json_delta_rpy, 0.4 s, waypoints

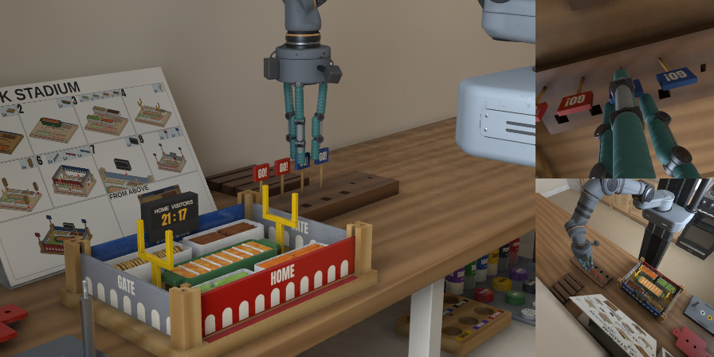R 642 -113 106, -1 -1 -100, 51 -86 1, 30. Base. Camera -331 953 456, 68 -68 -27, -71 -71 0

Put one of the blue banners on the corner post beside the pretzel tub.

{"arm": {"position": {"x": 0.0, "y": 0.0, "z": -9.0}}}
